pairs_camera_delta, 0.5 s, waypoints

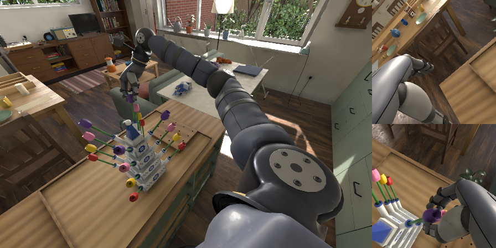R -223 -108 580, 8 98 19, -86 -3 51, 20, tips 15 28 124, 24 64 126, 5 63 125, -10 43 56, -22 42 51. L -553 153 200, 0 73 68, 72 48 -51, 96, tips 15 12 123, 21 -106 124, 4 -106 125, -13 -107 122, -28 -104 102. Base. Head -46 43. Camera 702, 0 -73 -68

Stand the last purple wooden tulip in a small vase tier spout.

R: position x=-1 y=-7 z=-1 grip=+26 thumb thumb_x=+0 thumb_y=-15 thumb_z=+0 index index_x=+0 index_y=+16 index_z=+0 middle middle_x=+0 middle_y=+17 middle_z=+0 ring ring_x=+0 ring_y=-3 ring_z=+4 little little_x=+1 little_y=-2 little_z=+2 | base forward=+0 left=+0 turn_left=+0.0 | head pan=+0.1 tilt=+0.0
